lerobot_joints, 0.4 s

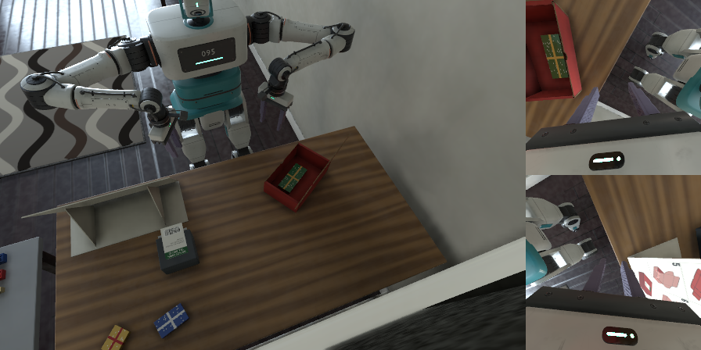R joints 109 63 -108 137 96 -79 17, 309 -212 153, 0 7 -100, 82 -57 -4, 36. L joints 95 57 -93 136 94 -85 23, 315 183 152, 0 -7 -100, -82 -57 4, 70. Torso joints 354. Base. Camera 1031 -190 1042, -47 23 -85, 39 92 3
{"right_j1.pos": 109.0, "right_j2.pos": 63.1, "right_j3.pos": -107.7, "right_j4.pos": 137.4, "right_j5.pos": 96.4, "right_j6.pos": -79.3, "right_j7.pos": 17.1, "right_grip.pos": 28, "left_j1.pos": 95.1, "left_j2.pos": 57.0, "left_j3.pos": -92.8, "left_j4.pos": 135.5, "left_j5.pos": 93.7, "left_j6.pos": -85.3, "left_j7.pos": 23.5, "left_grip.pos": 55, "t1.pos": 354.1, "forward.pos": 0.0, "left.pos": 0.0, "turn_left.pos": 0.0}

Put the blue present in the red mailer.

{"right_j1.pos": 109.0, "right_j2.pos": 63.0, "right_j3.pos": -107.7, "right_j4.pos": 137.4, "right_j5.pos": 96.4, "right_j6.pos": -79.2, "right_j7.pos": 17.2, "right_grip.pos": 28, "left_j1.pos": 95.2, "left_j2.pos": 57.1, "left_j3.pos": -92.7, "left_j4.pos": 135.7, "left_j5.pos": 93.9, "left_j6.pos": -85.4, "left_j7.pos": 23.6, "left_grip.pos": 55, "t1.pos": 354.1, "forward.pos": 77.2, "left.pos": 7.9, "turn_left.pos": 12.5}
